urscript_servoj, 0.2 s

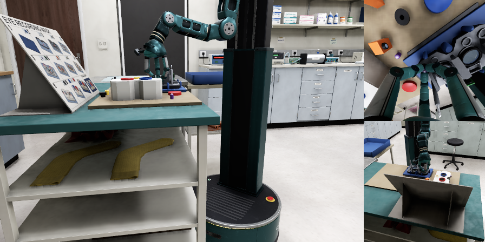R joints 35 1 103 11 -69 165, 383 -187 922, -5 6 -100, -94 35 6, 6, tips 0 -11 151, 10 6 152, -10 6 152. Torso joints 836. Base. Camera 1155 508 1014, -78 -58 -26, -59 80 -1
servoj([0.6174, 0.0161, 1.7898, 0.1976, -1.1999, 2.8780])
rq_move(245)
set_thumb([0.000, -0.011, 0.151])
set_index([0.010, 0.006, 0.152])
set_middle([-0.010, 0.006, 0.152])
set_torso([0.836])
set_base([0.000, 0.000, 0.0000])

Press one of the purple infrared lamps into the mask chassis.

servoj([0.6159, 0.0192, 1.7510, 0.1987, -1.1678, 2.8724])
rq_move(255)
set_thumb([0.000, 0.001, 0.145])
set_index([-0.007, -0.004, 0.141])
set_middle([0.007, -0.004, 0.141])
set_base([0.000, 0.000, 0.0002])
